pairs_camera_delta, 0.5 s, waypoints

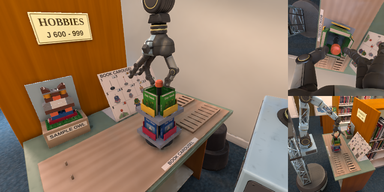R 61 -61 577, 5 90 43, -81 -22 54, 43, tips 0 -35 176, 30 124 157, 0 31 178, -30 122 159. Camera 499, -5 -90 -43

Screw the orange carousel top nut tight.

position x=+0 y=+0 z=+0 rotation rx=-2.2 ry=-43.9 rz=-21.1 grip=-1 thumb thumb_x=+0 thumb_y=+0 thumb_z=+0 index index_x=+0 index_y=+0 index_z=+0 middle middle_x=+0 middle_y=+0 middle_z=+0 ring ring_x=+0 ring_y=+4 ring_z=-3
